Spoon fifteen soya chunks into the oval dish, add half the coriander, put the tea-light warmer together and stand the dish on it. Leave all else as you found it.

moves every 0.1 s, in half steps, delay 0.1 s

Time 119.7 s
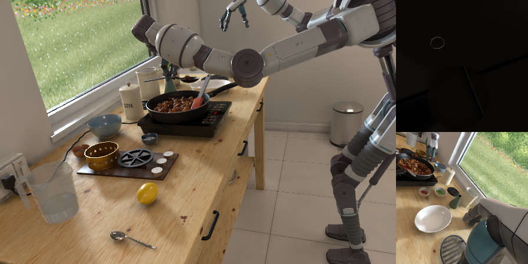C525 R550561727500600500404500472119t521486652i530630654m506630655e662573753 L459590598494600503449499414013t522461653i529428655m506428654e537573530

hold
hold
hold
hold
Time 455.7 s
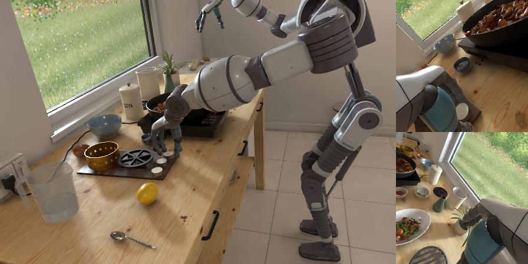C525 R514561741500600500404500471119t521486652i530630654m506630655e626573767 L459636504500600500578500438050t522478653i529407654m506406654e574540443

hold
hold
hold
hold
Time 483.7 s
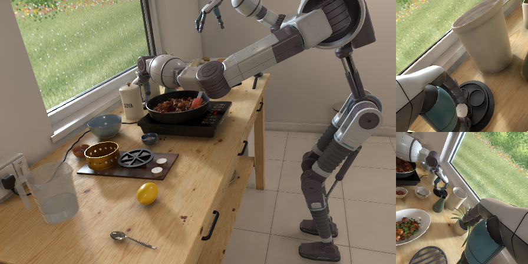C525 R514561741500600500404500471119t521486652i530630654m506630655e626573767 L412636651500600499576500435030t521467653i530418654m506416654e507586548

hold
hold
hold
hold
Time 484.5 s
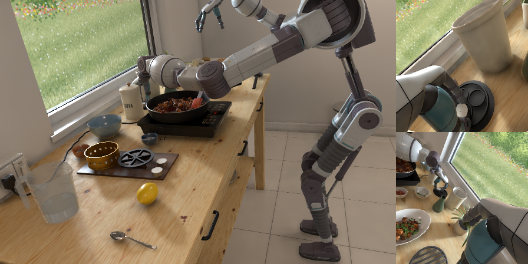C525 R514561741500600500404500471119t521486652i530630654m506630655e626573767 L412636651500600499576500435030t522467653i530418654m506416654e507586548

Lt499499500i500501500m500501500
Lt499500500i500499500m500499500
Lt499501500m500499500
Li500499500m500499500
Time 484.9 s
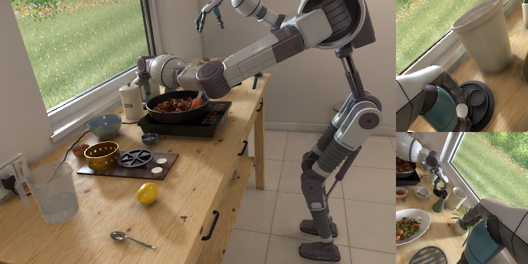C525 R514561741500600500404500471119t521486652i530630654m506630655e626573767 L412636651500600499576500435032t521468653i530417655m506415654e507586548

Lt500501500i500499500m500499500
Lt500505500i500495500m500495500
Lt500509500i500490500m500491500
Li500492500m500493500
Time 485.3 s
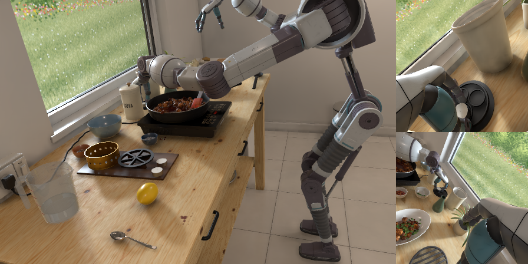C525 R514561741500600500404500471119t521486652i530630654m506630655e626573767 L412636651500600499576500435039t521471653i530413655m506412654e507586548

Lt500504500
hold
hold
L500488500
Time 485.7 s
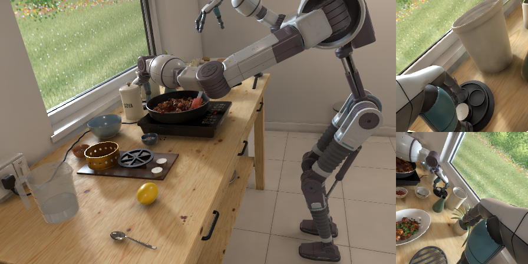C525 R514561741500600500404500471119t521486652i530630654m506630655e626573767 L412636651500600499576500435050t521477653i530407655m506406654e507586548

L500466500
L499438499
L501420496
L502406493
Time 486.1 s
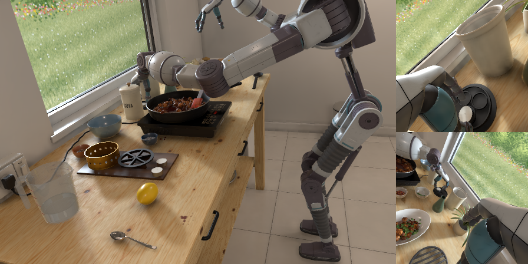C525 R514561741500600500404500471119t521486652i530630654m506630655e626573767 L412628651500600499576500435050t521477653i530407655m506406654e506582546

L500394492500498500500e483452488
L502390490e483448488
L503394486499498499500e486450488
L505402479500498497500e489458486
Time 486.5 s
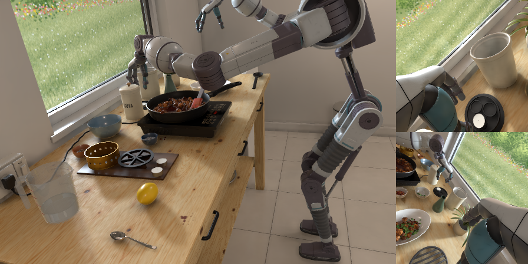C525 R514561741500600500404500471119t521486652i530630654m506630655e626573767 L413606649499600500577500436050t521477653i530407655m506406654e503572544

L506414466500496497500e493464476
L509430452500494500500e498472460
L512444441500492500500
L515458427499492499500
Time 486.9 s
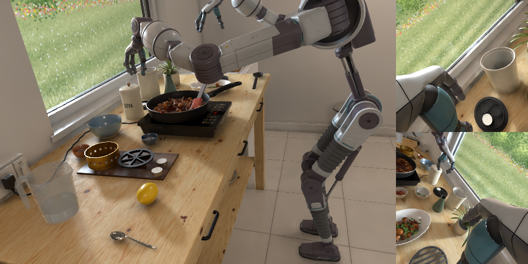C525 R514561741500600500404500471119t521486652i530630654m506630655e626573767 L415589641499600500579500439050t521477653i530407655m506406654e502566536

L520472414500490497500
L520484403501488499500
L521496393500488500500
L523500389499488499500e533502404
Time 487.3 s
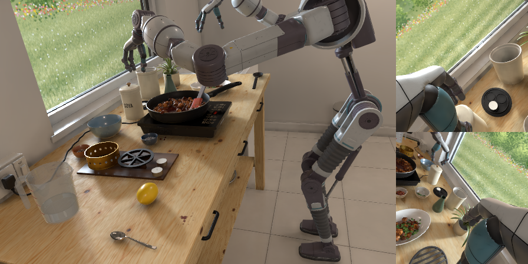C525 R514561741500600500404500471119t521486652i530630654m506630655e626573767 L419584623499600500584501445050t521477653i530407655m506406654e506567518

L524500390500488497500e535498404
L524502390500488497500e540498409
L524504390499488499500e544498410
L523498389499486499500
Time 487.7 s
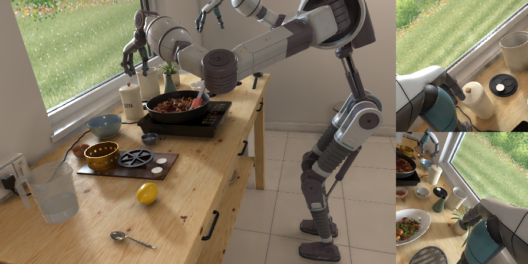C525 R514561741500600500404500471119t521486652i530630654m506630655e626573767 L424584600500600500588500453050t521477653i530407655m506406654e515567499

L524502387499486499500
L524502390500488497500
L524500390501488499500
L524500390500486500500
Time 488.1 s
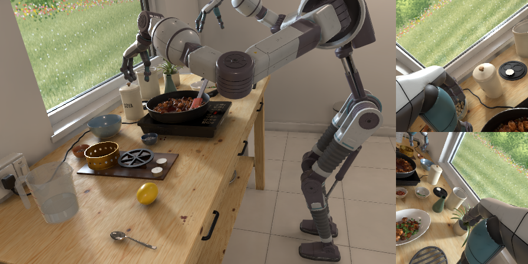C525 R514561741500600500404500471119t521486652i530630654m506630655e626573767 L429584576500600500592500461050t521477653i530407655m506406654e526565481

L523498389499486499500e561470422
L524500390499488499500e562466426
L524500390499488499500
L524506393501488499500
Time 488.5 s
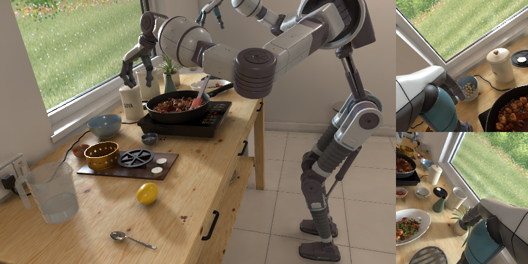C525 R514561741500600500404500471119t521486652i530630654m506630655e626573767 L434584553499600500595500470050t521477653i530407655m506406654e540559465

L521510393501486499500
L523516394500488500500
L523524397499488499500
L523532400499488499500
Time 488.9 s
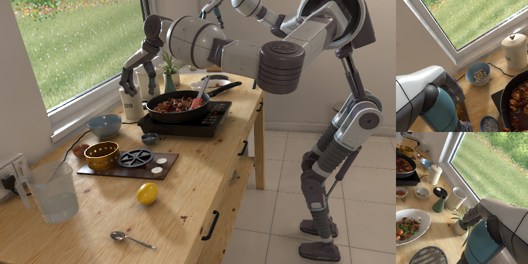C525 R514561741500600500404500471119t521486652i530630654m506630655e626573767 L439586531500600500598500479050t521477653i530407655m506406654e555552453

L521540404500488500500
L521546404500488500500
L520554406500488500500
L520562408500490500500
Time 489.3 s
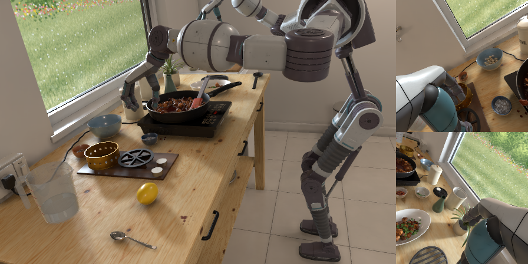C525 R514561741500600500404500471119t521486652i530630654m506630655e626573767 L443595511500600500599500488050t521477653i530407655m506406654e568542445

L520564411500490500500
L521564410500490500500
L521564410500490500500
L520564411500490500500
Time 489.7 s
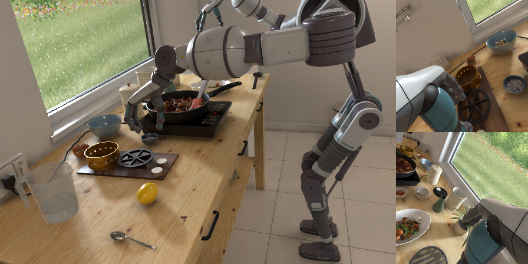C525 R514561741500600500404500471119t521486652i530630654m506630655e626573767 L447609492500600500600500495050t521477653i530407655m506406654e577534441

L518562415500490500500
L515554427500490500500
L512542444500492500500
L509526463
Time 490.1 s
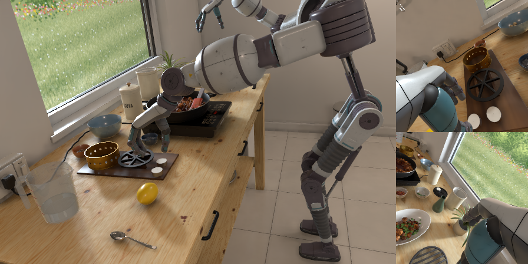C525 R514561741500600500404500471119t521486652i530630654m506630655e626573767 L451621475501600500600499502050t521477653i530407655m506406654e581529440

L503512483
hold
hold
hold
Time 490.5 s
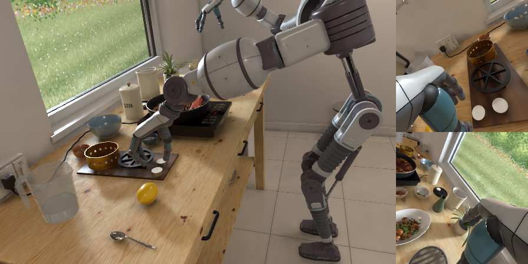C525 R514561741500600500404500471119t521486652i530630654m506630655e626573767 L452623472501600500600499503050t521477653i530407655m506406654e581529440

hold
hold
hold
hold
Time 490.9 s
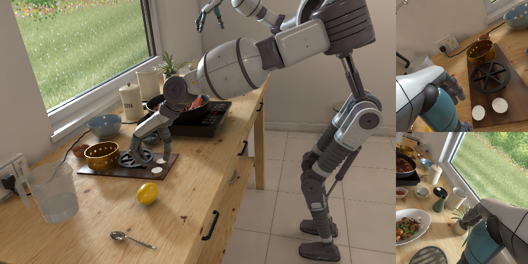C525 R514561741500600500404500471119t521486652i530630654m506630655e626573767 L452623472501600500600499503050t521477653i530407655m506406654e581529440

hold
hold
hold
hold
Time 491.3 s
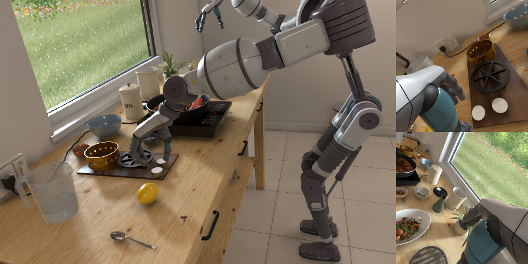C525 R514561741500600500404500471119t521486652i530630654m506630655e626573767 L452623472501600500600499503050t521477653i530407655m506406654e581529440

hold
hold
hold
hold
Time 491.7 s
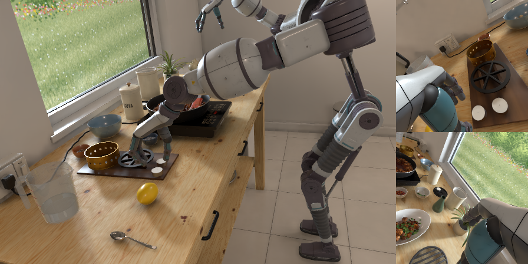C525 R514561741500600500404500471119t521486652i530630654m506630655e626573767 L452623472501600500600499503050t521477653i530407655m506406654e581529440

hold
hold
hold
hold
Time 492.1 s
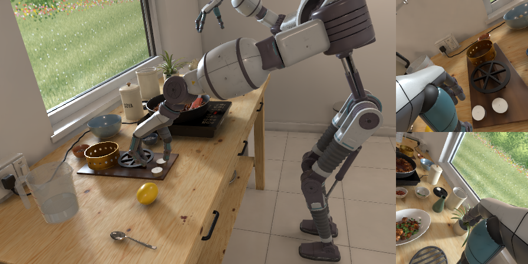C525 R514561741500600500404500471119t521486652i530630654m506630655e626573767 L452623472501600500600499503050t521477653i530407655m506406654e581529440

hold
hold
hold
hold
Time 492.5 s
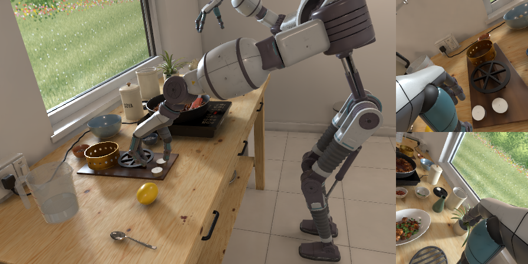C525 R514561741500600500404500471119t521486652i530630654m506630655e626573767 L452623472501600500600499503050t521477653i530407655m506406654e581529440

hold
hold
hold
hold
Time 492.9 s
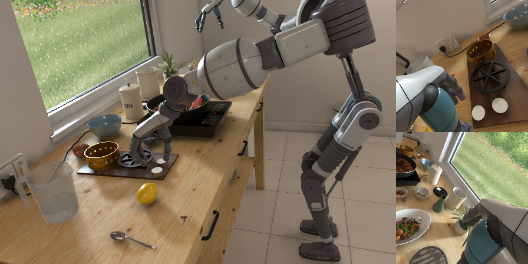C525 R514561741500600500404500471119t521486652i530630654m506630655e626573767 L452623472501600500600499503050t521477653i530407655m506406654e581529440

hold
hold
hold
hold
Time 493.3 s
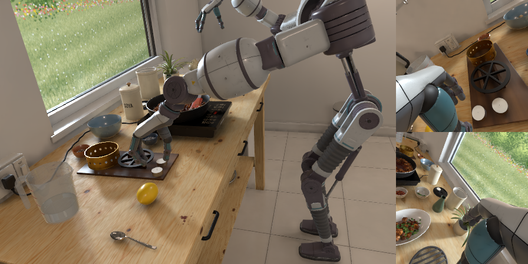C525 R514561741500600500404500471119t521486652i530630654m506630655e626573767 L452623472501600500600499503050t521477653i530407655m506406654e581529440

hold
hold
hold
hold
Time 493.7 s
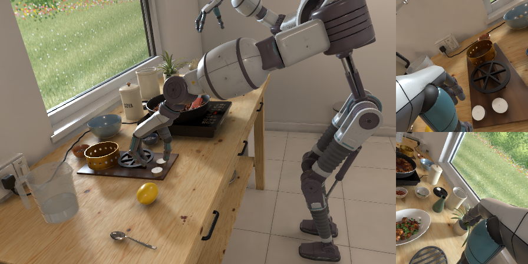C525 R514561741500600500404500471119t521486652i530630654m506630655e626573767 L452623472501600500600499503050t521477653i530407655m506406654e581529440

hold
hold
hold
hold
